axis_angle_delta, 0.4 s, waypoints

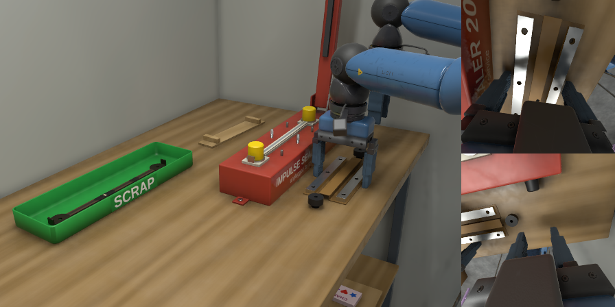R 392 -134 87, 0 0 -100, 2 -100 0, 42. L 400 47 12, 0 -1 -100, -100 -2 0, 90. Camera 122 881 428, 50 -77 -40, -84 -54 -1

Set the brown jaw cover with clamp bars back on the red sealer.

right position: 0.0 0.0 0.0
left position: 0.0 0.0 -0.1; gripper: 7.9
